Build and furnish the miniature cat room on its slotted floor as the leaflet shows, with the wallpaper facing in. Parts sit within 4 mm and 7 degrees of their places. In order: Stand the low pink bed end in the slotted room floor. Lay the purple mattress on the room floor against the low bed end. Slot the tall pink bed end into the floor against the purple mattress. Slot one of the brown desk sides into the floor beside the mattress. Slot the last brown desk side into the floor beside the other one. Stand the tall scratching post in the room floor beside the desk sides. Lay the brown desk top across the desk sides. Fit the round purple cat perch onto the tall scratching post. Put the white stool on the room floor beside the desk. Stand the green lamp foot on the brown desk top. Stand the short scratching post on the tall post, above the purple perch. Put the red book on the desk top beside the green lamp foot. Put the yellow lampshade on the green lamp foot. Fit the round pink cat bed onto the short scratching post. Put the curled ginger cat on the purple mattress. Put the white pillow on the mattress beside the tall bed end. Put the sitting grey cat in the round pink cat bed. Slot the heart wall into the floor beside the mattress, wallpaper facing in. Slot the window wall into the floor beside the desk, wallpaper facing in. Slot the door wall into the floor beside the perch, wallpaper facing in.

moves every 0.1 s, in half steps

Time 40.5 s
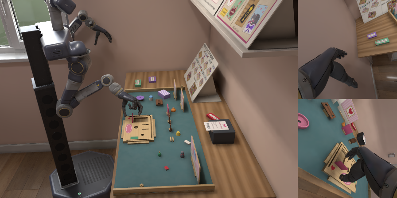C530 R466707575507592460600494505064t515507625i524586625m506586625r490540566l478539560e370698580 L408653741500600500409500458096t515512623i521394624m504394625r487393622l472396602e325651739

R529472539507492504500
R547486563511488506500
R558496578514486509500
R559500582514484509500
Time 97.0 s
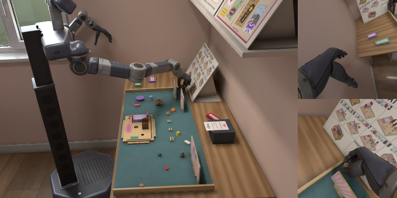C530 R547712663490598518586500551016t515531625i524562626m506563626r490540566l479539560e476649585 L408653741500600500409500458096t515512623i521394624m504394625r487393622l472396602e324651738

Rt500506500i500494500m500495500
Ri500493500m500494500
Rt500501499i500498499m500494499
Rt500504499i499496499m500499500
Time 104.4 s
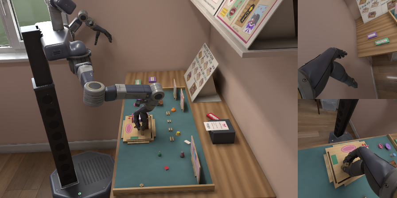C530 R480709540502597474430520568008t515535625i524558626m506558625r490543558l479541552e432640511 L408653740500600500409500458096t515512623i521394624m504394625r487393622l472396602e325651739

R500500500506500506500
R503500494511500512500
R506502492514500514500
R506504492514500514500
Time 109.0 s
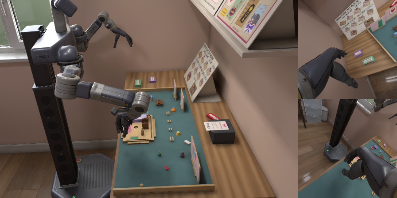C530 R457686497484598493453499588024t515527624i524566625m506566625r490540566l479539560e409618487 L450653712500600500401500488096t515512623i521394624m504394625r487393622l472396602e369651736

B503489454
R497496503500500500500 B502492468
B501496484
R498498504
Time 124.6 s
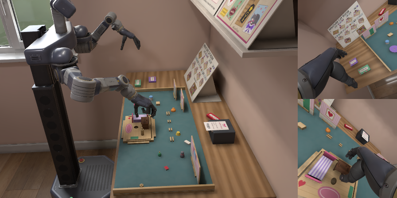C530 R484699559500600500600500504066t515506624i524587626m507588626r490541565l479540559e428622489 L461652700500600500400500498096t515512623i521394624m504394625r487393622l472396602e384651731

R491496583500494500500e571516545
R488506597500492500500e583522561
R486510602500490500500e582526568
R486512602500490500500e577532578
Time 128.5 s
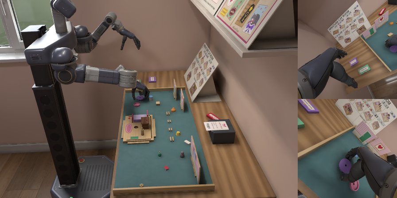C530 R475717638500600500596500527060t515510624i524585626m507584626r490540566l479540559e465644557 L461653700500600499400500498096t515512623i521394624m504394625r487393622l472396602e384651732

Rt500505500i500496500m500495500
Rt500504500i500496500m500495500
Rt500504500i500496500m500495500
Rt500504500i500495500m500494500
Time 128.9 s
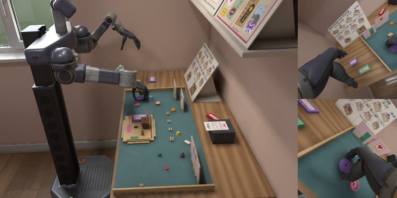C530 R475717638500600500596500527051t515514624i524580626m507579626r490540566l479540559e465644557 L461653700500600499400500498096t515512623i521394624m504394625r487393622l472396602e384651732

Rt500499500i500495500m500500499
Ri500495500
Rt500503499i500499499m500497499
Rt501510499i500498499m500495499r500500498l500500498
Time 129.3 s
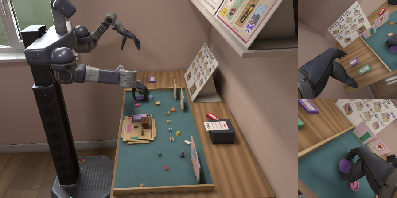C530 R475717638500600500596500527051t515512624i524577626m507578625r490540566l479540559e465644557 L461653700500600499400500498096t515512623i521394624m504394625r487393622l472396602e384651732

Rr500500497
R499496499l500500497
R499488499t500507500i499497500r500500497
R497478497r500500497l501500498
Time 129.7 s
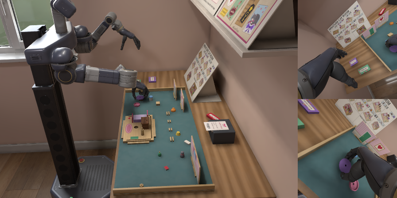C530 R475716639500600500596500527049t515514624i524578625m507577625r490540562l479540556e465644557 L461653700500600499400500498096t515512623i521394624m504394625r487393622l472396602e384651732

R497472497l501501498
R499472499r500500497l500501498
R497476500
R499482499r499501498l500500498
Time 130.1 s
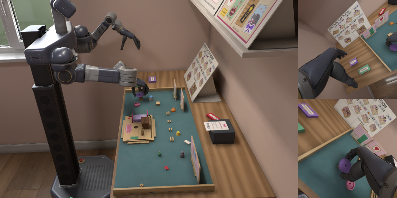C530 R475710639500600500596500527049t515514624i523578625m507577625r490540559l479541554e466641556 L461653700500600499400500498096t515512623i521394624m504394625r487393622l472396602e384651732

hold
hold
Ri500497500r500501499l500501499
hold
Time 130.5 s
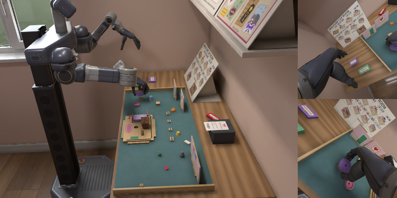C530 R475709638500600500596500527049t515514624i523578625m507577625r490541558l478541552e466641556 L461653700500600499400500498096t515512623i521394624m504394625r487393622l472396602e384651732

R497492497e501490499
R497480491e503482492
R499470473
R500464448
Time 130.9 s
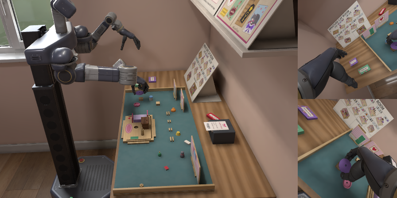C530 R475706636500600500596500527049t515514624i524578626m507577625r490542557l478542552e466638553 L461653700500600499400500498096t515512623i521394624m504394625r487393622l472396602e384651732

R505468424e496474421
R505480407e488478406
R504490400e478486399
R504494400e470486393
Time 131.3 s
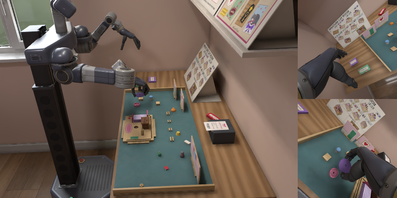C530 R477701618500600500596500527049t515514624i524578626m507577625r490542557l478542552e463634534 L461652700500600499400500498096t515512623i521394624m504394625r487393622l472396602e384651731

R504496400e461482396
R504496397e451480397
R505494398e440476397
R504496397e430478404
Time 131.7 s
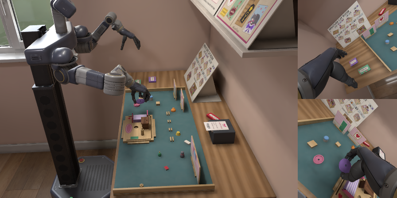C530 R478700598500600500596500527049t515514624i524578626m507577625r490542557l478542552e453629511 L461653700500600499400500498096t515512623i521394624m504394625r487393622l472396602e384651732

R502496398500500503500e423472413
R504496400e416470420
R505496398e410464429
R505494398e407462440
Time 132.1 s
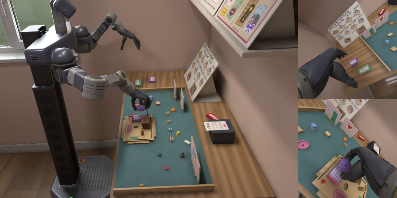C530 R479699576499600500596501527049t515514624i524578626m507577625r490542557l478542552e434623493 L461653700500600499400500498096t515512623i521394624m504394625r487393622l472396602e384651731

R504496400e409460454
R504496400e413456467
R505498401
R505502407e426482477
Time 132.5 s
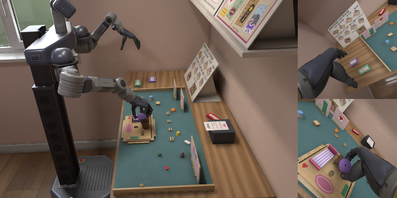C530 R480699552499600500596501527049t515514624i524578626m507577625r490542557l478542552e415614485 L461652700500600500400500498096t515512623i521394624m504394625r487393622l472396602e384651732

R503506422e440496483
R501510443e466496494
R501512466e487496498
R500510486
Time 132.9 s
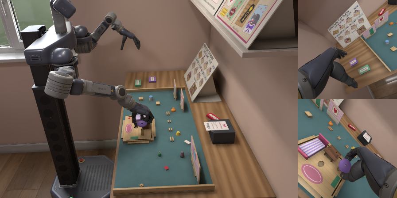C530 R481701539499600500596501527049t515514624i524578626m507577625r490542557l478542552e406613483 L461652700500600500400500498096t515512623i521394624m504394625r487393622l472396602e384651732

R497508497
hold
hold
hold
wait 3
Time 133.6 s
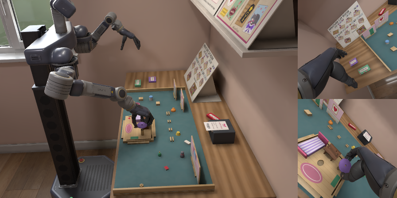C530 R481702538499600500596501527049t515514624i524578626m507577625r490542557l478542552e406614483 L461653700500600500400500498096t515512623i521394624m504394625r487393622l472396602e384651731

hold
R497506500
R497514500
R499514499
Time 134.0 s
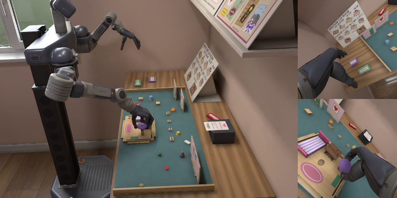C530 R481704539499600500596501527049t515514624i524578626m507577625r490542557l478542552e406616482 L461653700500600500400500498096t515512623i521394624m504394625r487393622l472396602e384651731

R500510497499500499500
R499506499
R499504499
R499502499
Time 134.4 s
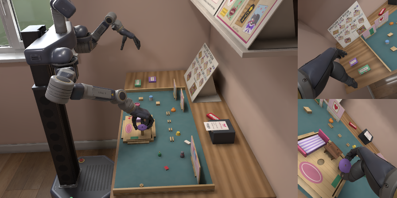C530 R481705538500600500596501527049t515514624i524578626m507577625r490542557l478542552e406618482 L461653700500600500400500498096t515512623i521394624m504394625r487393622l472396602e384651731

R497504500
R497506500
R497510500
R499510501
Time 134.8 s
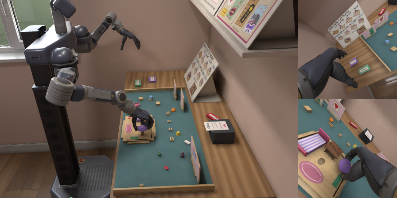C530 R481707538500600500596501527049t515514624i524578626m507577625r490542557l478542552e406620482 L461653700500600500400500498096t515512623i521394624m504394625r487393622l472396602e384651731

R500510500
hold
hold
hold
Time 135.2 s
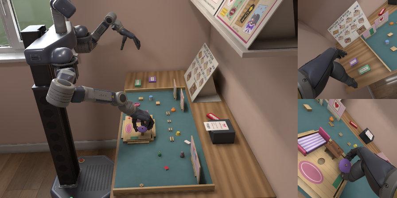C530 R481708538500600500596501527049t515514624i524578626m507577625r490542557l478542552e406621481 L461653700500600500400500498096t515512623i521394624m504394625r487393622l472396602e384651731

R497500500t500504500i500498500m500498500
Rt500499500i500499500m500499500
Rt500499500i500502500m500502500
Rt500497500i500503500m500503500
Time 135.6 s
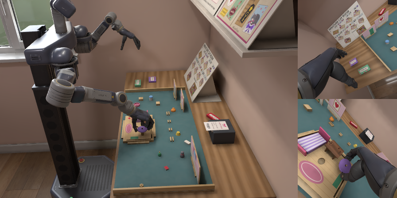C530 R481708538500600499596501527051t515512625i524578626m507578625r490542557l478542552e406621481 L461653700500600500400500498096t515512623i521394624m504394625r487393622l472396602e384651731

Rt500497500i500505500m500504500
Rt500495500i500506500m500506500r500500502l500500502
Rt500497500r500498503l500498504
Rr500499506l500499503
